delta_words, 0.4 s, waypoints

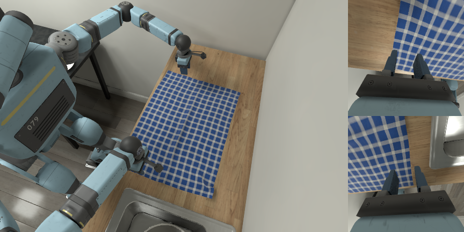R -114 843 300, 11 99 -3, -32 0 -95, 40. L 82 847 862, 13 99 -3, -31 1 -95, 40. Camera 944, 2 84 54, 100 -2 0

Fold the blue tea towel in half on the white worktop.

R left 94 down 51 away 38 tipaway 2 tipleft 6 L left 97 down 49 away 38 tipaway 2 cw 1 tipleft 7
